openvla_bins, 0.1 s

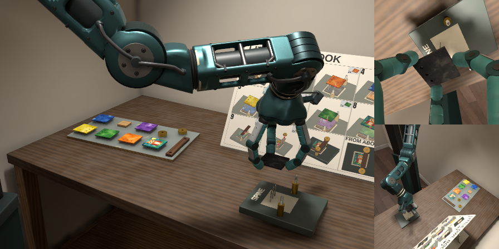R 178 70 800, -3 91 41, -3 41 -91, 54, tips 0 -37 152, 29 17 152, -31 18 152. Base. Camera 1330, 2 -92 -39

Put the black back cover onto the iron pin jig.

131 129 123 128 128 128 66 128 128 128 128 128 128 128 128 128 128 128 128
